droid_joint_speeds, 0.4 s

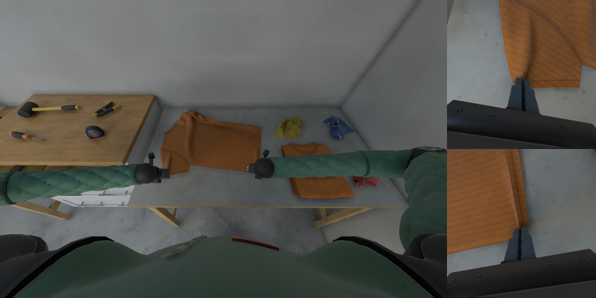R joints 57 52 -101 130 -157 80 -80, 534 -181 822, 43 -7 -90, -16 -99 0, 3. L joints 49 71 -94 132 19 -61 81, 517 320 822, 47 -1 -88, -3 -100 0, 3. Torso joints 803. Base. Head 0 53. Camera 134 3 1553, 60 0 -80, 0 -100 0

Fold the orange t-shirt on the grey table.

[0.04, 0.14, -0.02, 0.03, 0.11, -0.14, -0.18, 0.99, 0.08, -0.14, -0.04, 0.08, 0.40, -0.30, 0.09, 0.99, 0.001, 0.000, 0.000, 0.000, 0.00, 0.00]
